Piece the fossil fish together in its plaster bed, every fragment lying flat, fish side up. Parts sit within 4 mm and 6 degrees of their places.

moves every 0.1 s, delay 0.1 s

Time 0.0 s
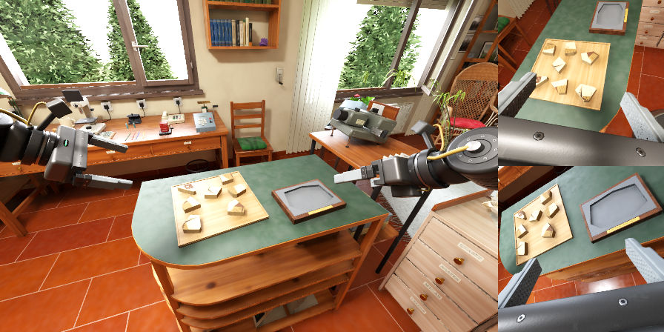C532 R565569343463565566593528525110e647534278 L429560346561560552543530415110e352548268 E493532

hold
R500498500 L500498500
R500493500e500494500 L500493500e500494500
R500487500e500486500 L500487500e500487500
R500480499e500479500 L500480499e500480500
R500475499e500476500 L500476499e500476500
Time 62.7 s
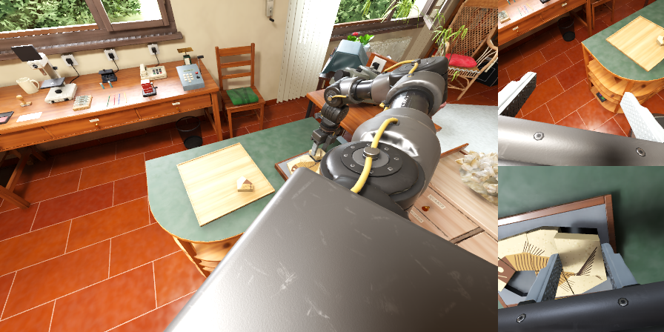C549 R581656405500600500589500546052e598553356 L365553263506560580591530471110e366541153 E448549

hold
R500500500500500501500
R500502500
R501504499
R500506500500499500500
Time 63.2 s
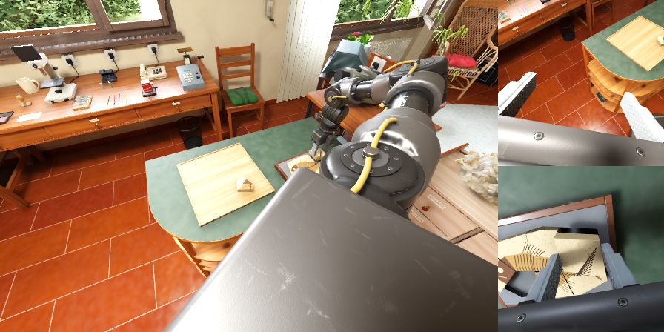C549 R581657405499600500589501546052e598553356 L365553263506560580591530471110e366541153 E448549

R500508500
R500509500
R500508500
R500507500
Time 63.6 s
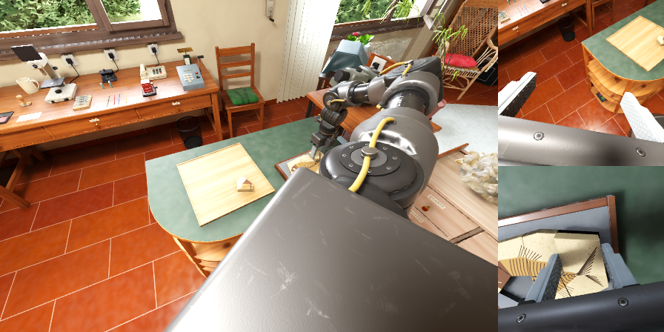C549 R581660405499600500588501547052e597554357 L365553263506560580591530471110e366541153 E448549

R500506500
R500504500
R500502500
R500501499
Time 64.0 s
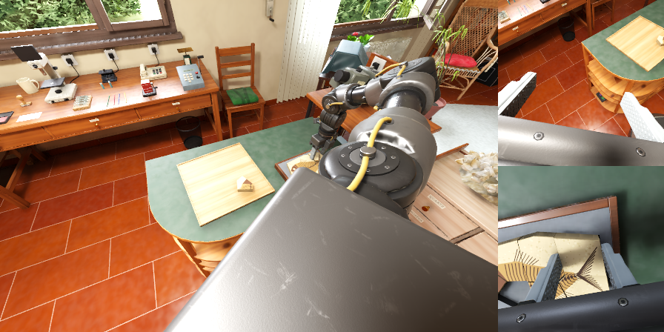C549 R581663405499600500588501547052e595554358 L365553263506560580591530471110e366541153 E448549

hold
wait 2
R500500500500500500510
R500500500500500500506
hold
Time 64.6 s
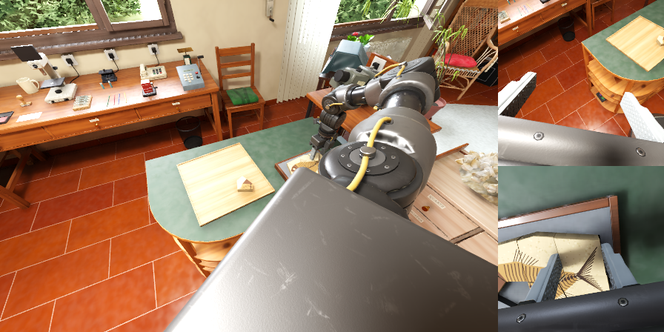C549 R581663405499600500588501547052e595554358 L365553263506560580591530471110e366541153 E448549

hold
hold
R500497500
R500493500
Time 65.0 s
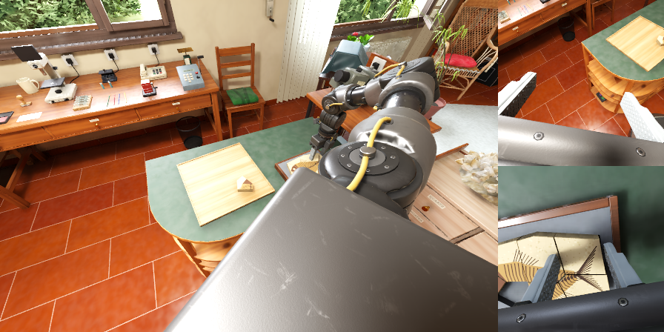C549 R581663405499600500588501547058e595554358 L365553263506560580591530471110e366541153 E448549

R499486500
R497481499501501500500
R491478496503502500500e515498487 Le500499500
R482479493507503500500
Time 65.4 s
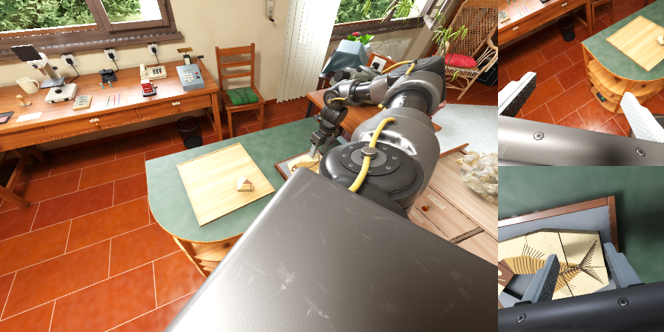C549 R580656404499600502589500546058e599553354 L365553263506560580591530471110e366541153 E448549

R466484487513505500500
R454489482517507500500
R444493479518508501500
R442497478515509502500
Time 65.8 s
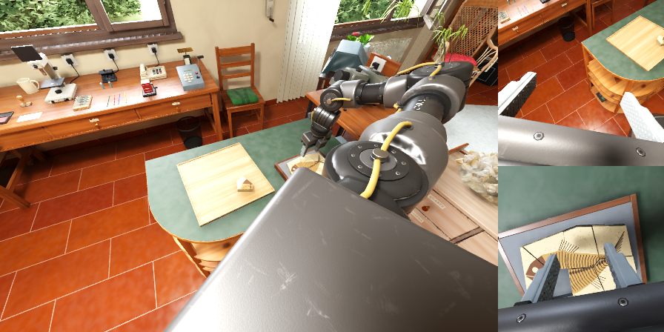C549 R565651399500598520592492539058e604552350 L365553263506560580591530471110e366540153 E448549

R443500476510509502500
R443500475505508503500
R443500474502508503500
R443501473499508503500
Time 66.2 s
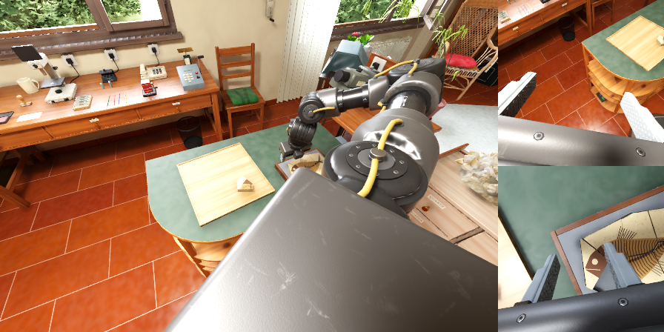C549 R539650388500594533597491525058e593554360 L365553263506560580591530471110e366540153 E448549

R443502472496509503500e440507533
R442503472493509502500
R442504471487509502500
R443507469482509502500
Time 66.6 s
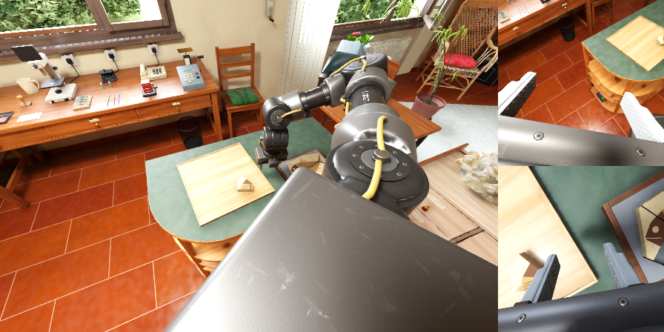C549 R516652377500597524599497513058e568557372 L365553263506560580591530471110e366540153 E448549

R450507471481508501500
R458505476484506501500
R473503484489504501500
R486501491494502501500
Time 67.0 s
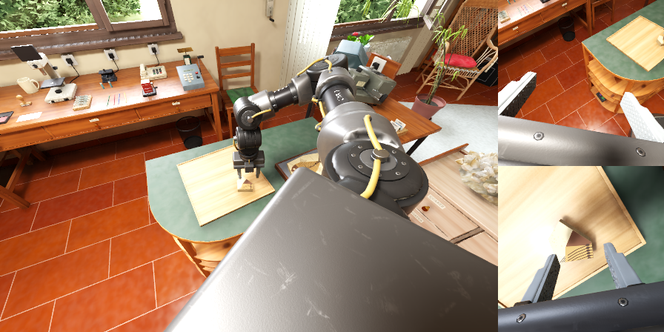C549 R498654367500600502600500505058e552559376 L365553263506560580591530471110e366540153 E448549

R495501496498501500500
hold
R500500500
hold
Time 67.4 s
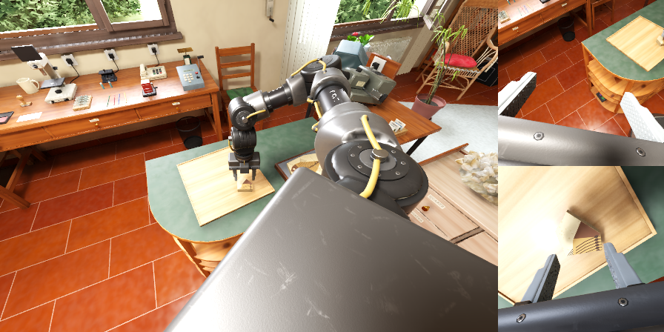C549 R497654366500600500600500504058e550559377 L365553263506560580591530471110e366541153 E448549

hold
R500503500500500500526e499497501
R501507501
R500511501
R500514500
